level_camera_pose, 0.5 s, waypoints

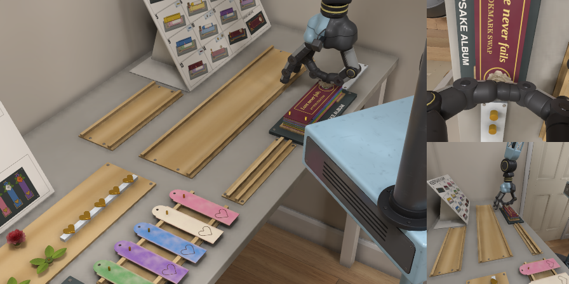R 262 801 1315, 0 100 -1, -84 1 53, 0, tips 0 -11 155, 30 94 176, 0 5 157, -30 94 176. Camera 853, 0 60 80, 100 1 0
R566700579500600499416501553000t500500500i500500500m500500500r500500500

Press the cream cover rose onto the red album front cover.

R566699579500600499415501553000t500511495m500482490
